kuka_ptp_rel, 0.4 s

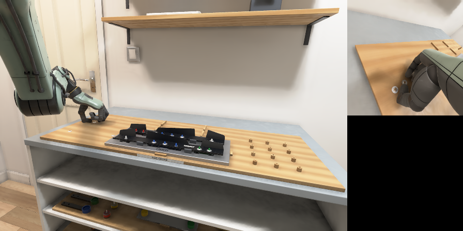R joints -59 30 70 -37 -96 92, 506 461 9, 7 10 -99, 81 -59 0, 11, tips 22 35 128, 23 78 130, 8 52 89, -13 49 80. Torso joints 679. Base. Camera -8 -375 312, 78 56 -27, 59 -81 3

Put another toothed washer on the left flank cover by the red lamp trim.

PTP_REL {A1 -0.03, A2 0.02, A3 0.18, A4 -0.04, A5 -0.16, A6 -0.10}
GRIP(4.2)
SET_thumb({thumb_x -0.1, thumb_y 4.9, thumb_z -0.3})
SET_index({index_x 0.5, index_y -4.8, index_z -0.7})
